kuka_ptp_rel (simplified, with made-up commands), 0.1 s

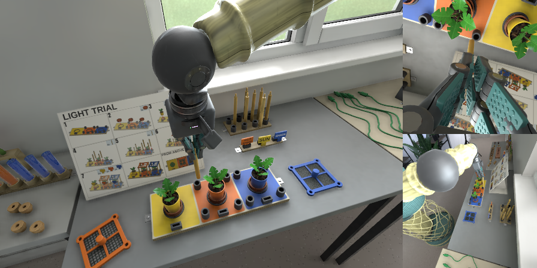R joints 110 20 67 99 -88 -75 102, 768 37 195, 23 -12 -97, 43 90 -1, 4. Torso joints 599. Base. Camera 491 210 517, 61 -44 -66, -64 -77 -8

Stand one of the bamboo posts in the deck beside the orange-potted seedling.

PTP_REL {A1 -0.30, A2 -0.14, A3 0.19, A4 -0.14, A5 -0.23, A6 -0.13, A7 0.11}
GRIP(0.0)
SET_torso({t1 2.0})
